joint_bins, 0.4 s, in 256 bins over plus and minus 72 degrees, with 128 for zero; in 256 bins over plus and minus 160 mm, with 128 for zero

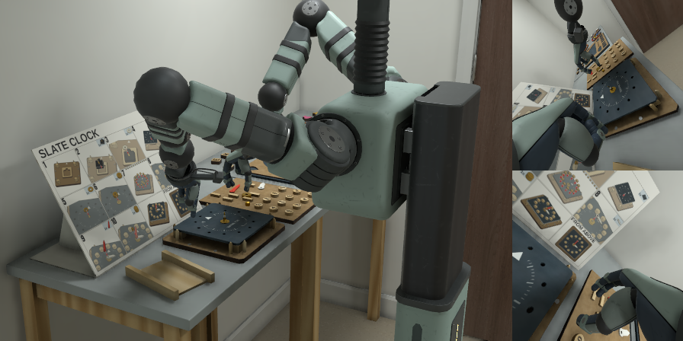R joints 130 17 38 131 52 25 23, 445 -156 81, -2 0 -100, 98 -19 -2, 41, tips 13 12 105, 20 65 106, 5 65 105, -8 34 55. L joints 132 44 38 129 20 -2 -77, 407 111 110, 1 0 -100, -42 91 0, 0, tips 18 -37 67, 14 -41 105, 5 -36 62, -8 -34 55. Torso joints 716. Base. Camera -424 1337 741, 45 -83 -34, -88 -48 0

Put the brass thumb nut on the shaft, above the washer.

129 153 112 121 113 133 92 108 128 132 128 128 125 128 128 125 128 128 128 128 128 128 128 128 128 128 128 0 128 128 128 128 128 128 128 128 128 128 128 128 128 128 128 128
